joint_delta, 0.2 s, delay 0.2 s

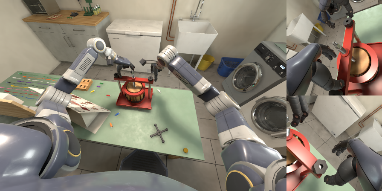R joints 10 69 -62 78 38 -82 40, 595 13 1031, 0 0 -100, 97 26 0, 66, tips 15 6 124, 24 87 125, 6 87 125, -10 40 66, -22 39 60. L joints 45 70 -62 76 82 -79 -32, 576 201 1032, -1 0 -100, -58 82 0, 66, tips 15 -6 124, 23 -87 126, 7 -87 125, -10 -40 66, -22 -39 59. Torso joints 619. Base. Camera 107 12 1470, 58 9 -81, 15 -99 0

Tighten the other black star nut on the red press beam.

R516513521500576522372489t501510500i500495500m500495500r500500499l500500499 L526510498553458511623480t500491500i500511500m500510500r500500500l500500499
